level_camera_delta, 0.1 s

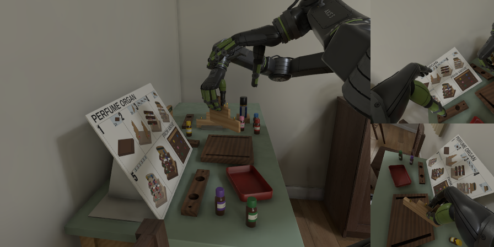R 118 233 885, 20 98 -6, -70 10 -70, 6, tips 15 36 125, 21 58 125, 4 56 125, -12 53 122, -28 53 109. L 120 82 642, -37 91 20, 87 41 -26, 96, tips 15 12 123, 21 -106 124, 4 -106 125, -13 -107 122, -28 -104 102. Base. Camera 1185, -1 31 95, 100 4 0

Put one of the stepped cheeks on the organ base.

R499507477494480498494t499511497i500494498m500497499r500497499l500500500 L500500500t500500500
